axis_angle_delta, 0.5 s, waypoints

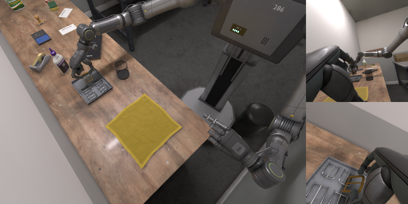R 685 -646 83, 8 20 -98, 98 -19 4, 26, tips 20 25 129, 20 84 130, 8 54 74, -12 51 67, -26 50 61. L 548 89 192, -36 -74 -57, -21 66 -72, 83, tips 18 13 147, 18 -124 148, 7 -52 88, -12 -48 79, -26 -46 71. Camera 896 51 846, -37 -31 -88, -62 78 -2

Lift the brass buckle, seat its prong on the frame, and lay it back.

right position: 0.3 -3.8 -5.0; rotation: -0.51 0.57 -0.64 5.2; gripper: 1.1; thumb: 0.1 2.3 -0.9; index: 0.4 -2.3 -1.1; middle: 0.0 0.0 0.0; ring: 0.0 0.0 0.0; little: 0.1 0.0 0.0
left position: 0.0 0.0 0.0; gripper: 8.3; thumb: 0.0 0.0 0.0; index: 0.1 0.0 0.0; middle: 0.0 0.0 0.1; ring: 0.1 0.0 0.0; little: 0.0 0.0 0.0
